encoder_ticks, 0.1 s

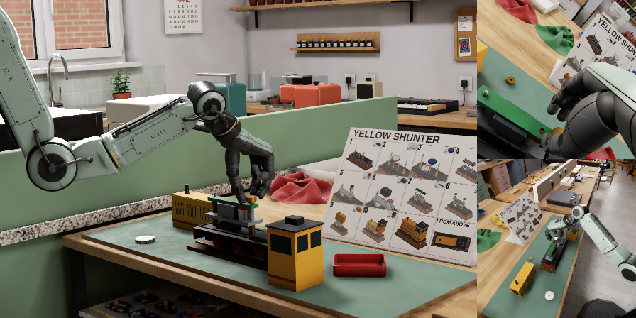R joints 39 13 102 19 -80 -27, 566 -289 161, 5 -1 -100, 99 -16 5, 30, tips 19 31 149, 31 80 150, 8 81 150, -13 48 80. Torso joints 787. Camera -829 -1331 532, 78 60 -17, 60 -80 -4
2494,2193,3214,2262,1141,1735,30,19,31,149,31,80,150,8,81,150,-13,48,80,787

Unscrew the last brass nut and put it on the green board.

2521,2210,3188,2279,1142,1709,30,19,31,149,31,81,150,8,80,150,-13,48,80,787
